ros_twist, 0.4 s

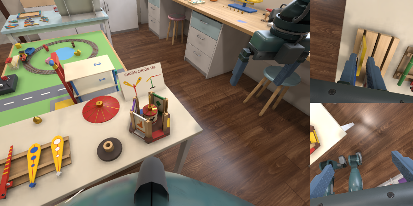R 419 -278 1013, 0 1 -100, 0 -100 -1, 110. L 230 686 847, -1 0 -100, 43 -90 -1, 20. Base. Camera 109 -1 1260, 68 -1 -73, -2 -100 0

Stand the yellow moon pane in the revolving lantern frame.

right_twist: {linear: {x: 0.000, y: 0.000, z: 0.000}, angular: {x: 0.00, y: 0.00, z: 0.00}}
right_gripper: {position: 0.110}
left_twist: {linear: {x: 0.000, y: 0.001, z: -0.015}, angular: {x: 0.00, y: 0.00, z: -0.02}}
left_gripper: {position: 0.020}
cmd_vel: {linear: {x: 0.000, y: 0.000}, angular: {z: 0.000}}
